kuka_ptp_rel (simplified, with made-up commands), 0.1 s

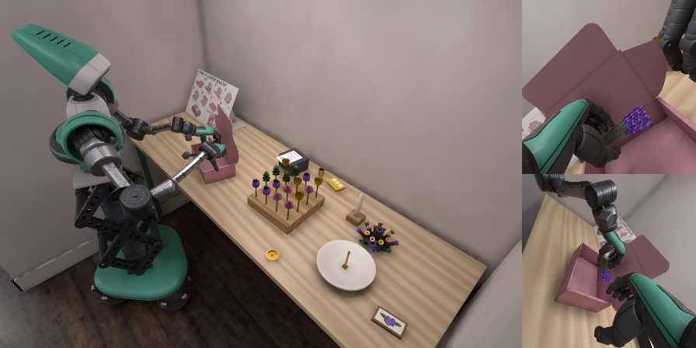R joints 34 65 -35 109 99 -54 -50, 468 -197 166, 19 16 -97, 31 93 22, 60, tips 15 9 124, 21 84 126, 4 85 125, -12 85 122, -28 87 110. L joints 30 11 -49 109 -15 -81 50, 512 -8 131, 31 1 -95, -95 0 -31, 31, tips 14 -21 125, 21 -68 125, 4 -67 125, -13 -64 121, -27 -64 109. Torso joints 315. Base. Camera 201 -1302 1026, 31 70 -64, 91 -41 -1

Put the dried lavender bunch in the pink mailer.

R: PTP_REL {A1 0.01, A2 -0.02, A3 0.00, A4 -0.05, A5 0.02, A6 -0.02, A7 -0.04}
R: GRIP(59.9)
L: PTP_REL {A1 -0.86, A2 0.07, A3 -0.35, A4 -2.51, A5 -0.98, A6 2.88, A7 1.23}
L: GRIP(16.2)
